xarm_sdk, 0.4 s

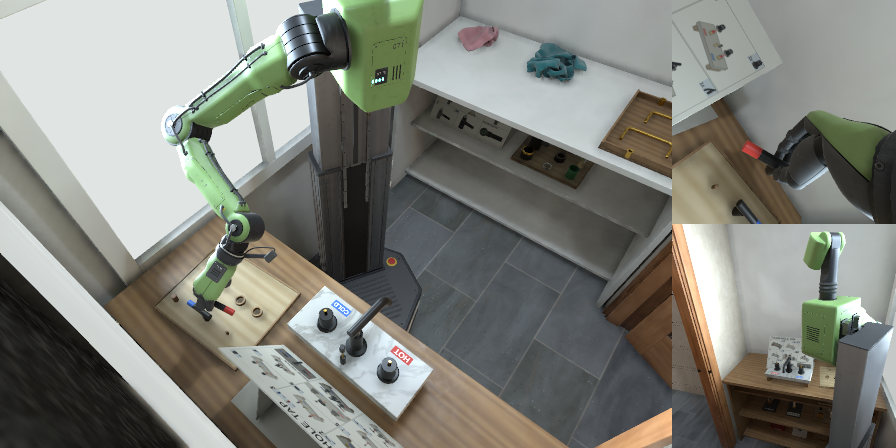R 311 -525 207, -18 -33 -93, 68 -72 13, 10, tips 15 33 124, 24 56 126, 7 58 125, -10 43 57. Camera 911 -387 1160, -59 19 -79, 34 94 -3
arm.set_servo_cartesian([311.2, -525.3, 207.1, 172.3, 20.9, 40.6])
arm.set_gripper_position(85)
arm.move_thumb(14.7, 32.7, 124.5)
arm.move_index(23.8, 56.4, 125.7)
arm.move_middle(7.4, 58.3, 124.9)
arm.move_ring(-10.4, 42.5, 56.5)

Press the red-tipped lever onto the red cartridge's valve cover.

arm.set_servo_cartesian([325.0, -515.5, 287.4, 164.8, 22.3, 31.0])
arm.set_gripper_position(0)
arm.move_thumb(18.1, 59.5, 113.8)
arm.move_index(21.0, 42.5, 119.9)
arm.move_middle(5.5, 47.2, 119.3)
arm.move_ring(-10.4, 42.6, 56.4)
